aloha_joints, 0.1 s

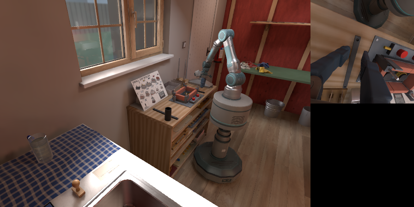R joints -19 26 128 19 33 -49, 385 166 78, -15 13 -98, -76 61 20, 33. Torso joints 170. Base. Camera -1338 846 822, 87 -7 -48, -8 -100 1
[-0.327, 0.456, 2.236, 0.325, 0.578, -0.849, 0.37, 0.170, 0.000, 0.000, 0.000]

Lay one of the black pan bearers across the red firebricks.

[-0.327, 0.485, 2.241, 0.341, 0.540, -0.868, 0.37, 0.170, 0.000, 0.000, 0.000]
